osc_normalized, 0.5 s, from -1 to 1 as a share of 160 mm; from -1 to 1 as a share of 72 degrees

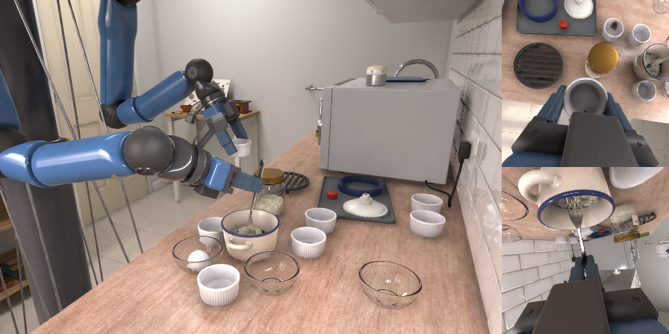R 555 17 148, 45 77 -45, -87 50 -1, 9. L 403 238 157, 51 0 -86, 0 -100 0, 71. Base. Camera 836 -553 391, -43 85 -31, 90 44 -2

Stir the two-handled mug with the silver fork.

[-0.112, 0.140, -0.003, 0.002, 0.002, 0.002, 0.99, -0.002, 0.002, 0.000, 0.000, 0.000, 0.000, -0.30, 0.003, 0.001, 0.000]
